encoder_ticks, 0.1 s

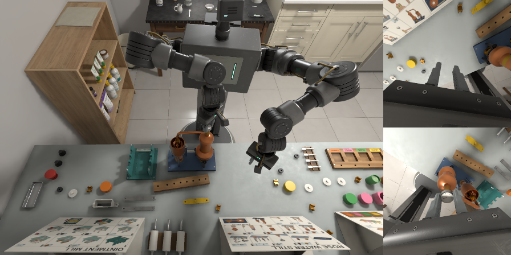R joints 127 4 -102 109 -68 32 142, 425 -20 353, 1 0 -100, 81 -58 1, 28. L joints 122 21 -126 100 -62 25 131, 540 199 271, 0 0 -100, -57 -82 0, 29. Torso joints 733. Base. Camera 911 -42 1090, -54 -6 -84, -12 99 1
3498,2098,883,3285,1270,2411,3666,28,3438,2286,614,3189,1345,2337,3541,29,733,0,0,2048

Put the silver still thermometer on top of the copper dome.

3490,2099,881,3293,1273,2400,3671,0,3438,2286,614,3190,1345,2337,3541,29,733,0,0,2048
